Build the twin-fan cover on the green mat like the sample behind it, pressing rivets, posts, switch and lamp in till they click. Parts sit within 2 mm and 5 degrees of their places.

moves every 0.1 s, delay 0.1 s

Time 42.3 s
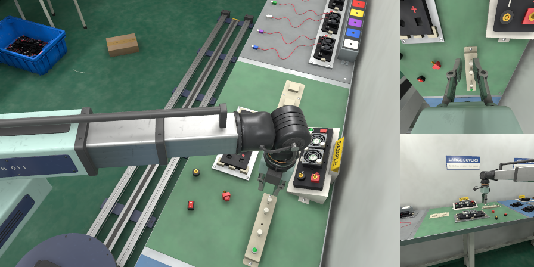C553 R544682344500600500592500462024e519625344

hold
hold
hold
hold
R500505500
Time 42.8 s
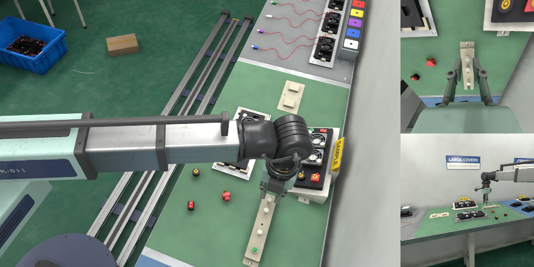C553 R545684341500600500592500462024e520627340

R500510500
R500513500
R500513500
R500510500
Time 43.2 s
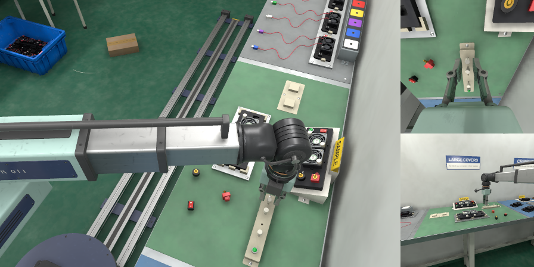C553 R545687341500600500592500462024e520629340

R501507500
hold
hold
hold
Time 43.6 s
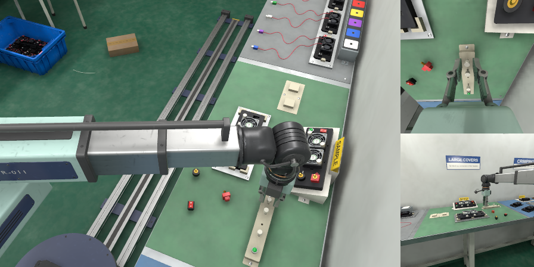C553 R545689341500600500592500462024e520631340

R500500500500500500476
hold
hold
hold
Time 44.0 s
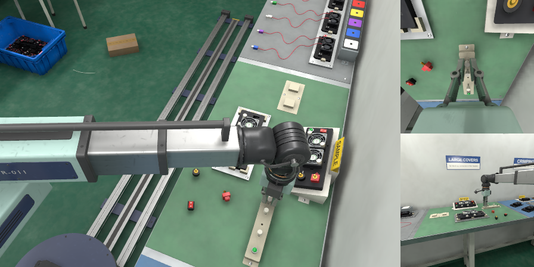C553 R545689341500600500592500462011e520631340

hold
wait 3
R500493500
R499484501
R498475510
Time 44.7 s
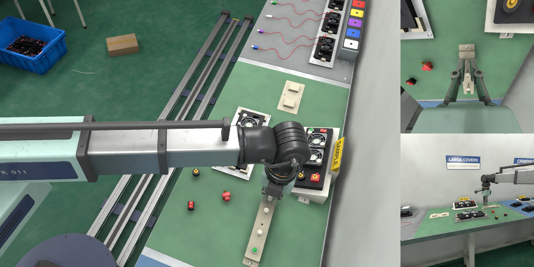C553 R545688341500600500592500462010e520631340

R497470523
R496472541501500500500
R495479556
R493485567
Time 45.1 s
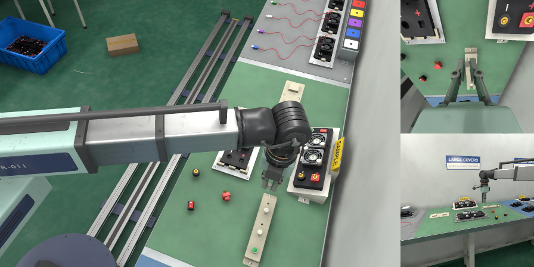C553 R544679349500600500592500462010e519624345

R492491575
R492493578501500500500
R492495577
R493496570502500500500
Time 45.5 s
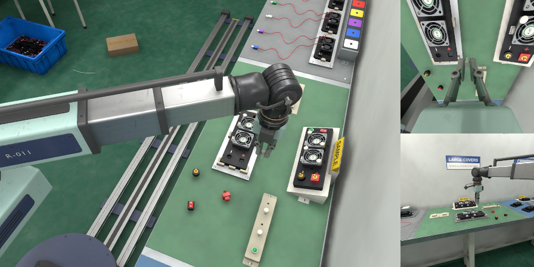C553 R543676372500600500592500462010e518620364

R494499561
R495502547
R496505534
R498505521
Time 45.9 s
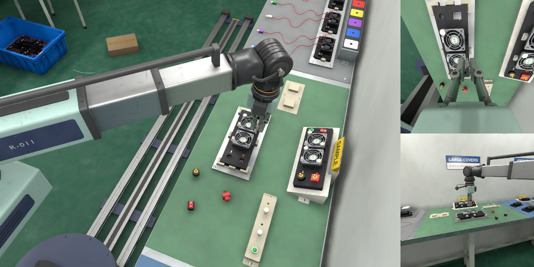C553 R541676391500600502592501462010e517620381

hold
hold
hold
hold
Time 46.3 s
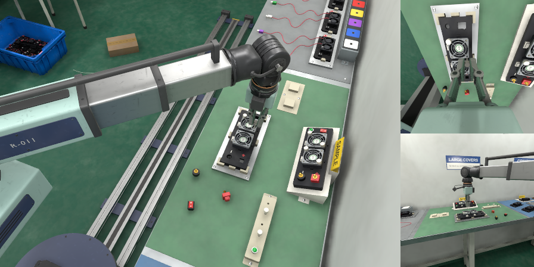C553 R541677394500600502592501462010e517621385

R500502500499500499500
R499505500
R499508500498500499500
R500510500499500499500
R500512500
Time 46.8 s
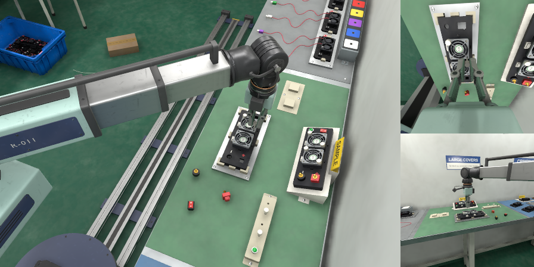C553 R541678394501600501592499462010e517622386

R500512500
R500513500
R500512500
R500513499
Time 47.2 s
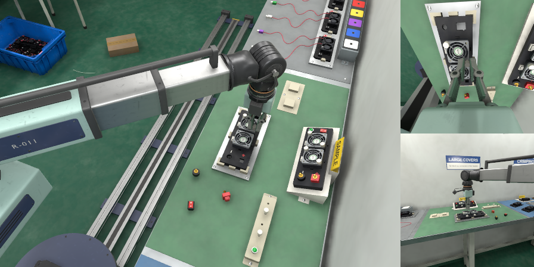C553 R541682394502600501592499462010e516625386

R500513499
R500513500
R500513500
R500514500
